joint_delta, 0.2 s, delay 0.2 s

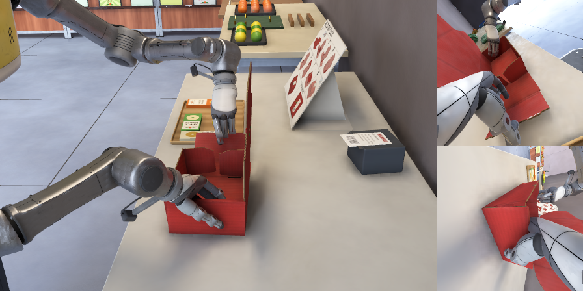R joints 11 31 -37 112 27 -48 -58, 595 -144 36, 70 -9 -71, 4 99 -9, 3, tips 19 51 132, 23 71 134, 6 71 133, -12 70 131. L joints 30 43 -32 99 76 -78 -49, 582 234 61, 0 8 -100, -5 100 8, 34, tips 14 -14 123, 17 -81 123, 7 -47 80, -11 -43 71. Torso joints 810. Base. Camera 652 -1010 627, -6 90 -43, 100 5 -3

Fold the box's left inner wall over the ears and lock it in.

R496498497491496513492497t504531481i500484495m500493498r500497499 L501499524523536501510481t503481497i500500500m500500500r500500500 T499 B500500500
